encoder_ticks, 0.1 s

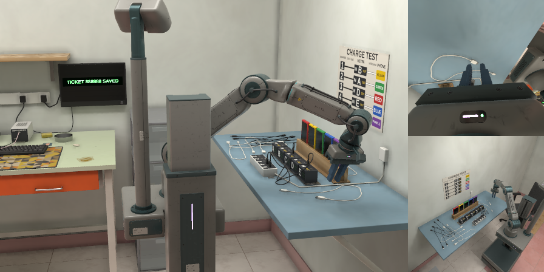R joints 121 43 -5 67 13 90 46, -214 -486 102, 32 17 -93, -13 98 14, 19. Torso joints 411. Base. Camera -1716 241 670, 95 -18 -25, -18 -98 0
3420,2537,1989,2811,2197,3067,2576,19,411,0,0,2048

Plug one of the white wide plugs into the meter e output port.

3469,2564,2025,2781,2266,3172,2535,19,411,0,0,2048
